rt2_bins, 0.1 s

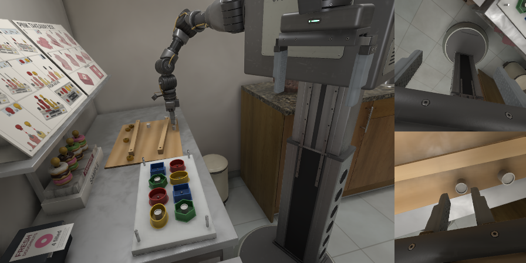R 164 -644 68, 0 0 -100, -57 -82 0, 33. L 321 137 396, 0 0 -100, 0 -100 0, 110. Base. Camera 681 302 506, -52 -73 -44, -79 61 -8

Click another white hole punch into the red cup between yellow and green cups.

0 128 128 127 128 128 128 179 128 128 128 128 128 128 0 128 128 128
